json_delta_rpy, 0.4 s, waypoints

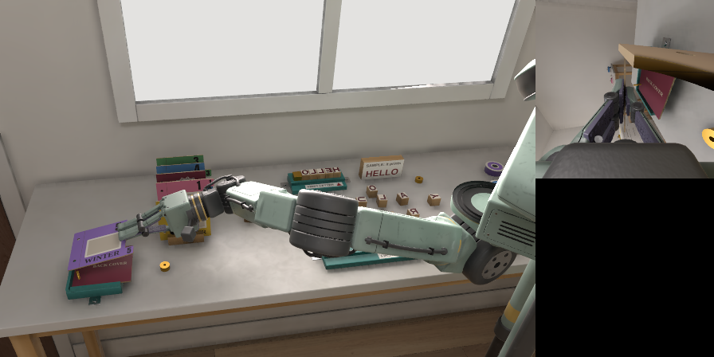R 861 303 99, 61 76 -22, -14 -17 -98, 1. Base. Camera 183 800 815, 44 -68 -58, -83 -56 2

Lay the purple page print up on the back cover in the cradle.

{"arm": {"position": {"x": -0.9, "y": 0.8, "z": -19.2}, "rotation": {"roll": 0.5, "pitch": 1.5, "yaw": 0.0}, "grip": 0.00}, "base": {"forward": 0.1, "left": 0.1, "turn_left": 0.0}}
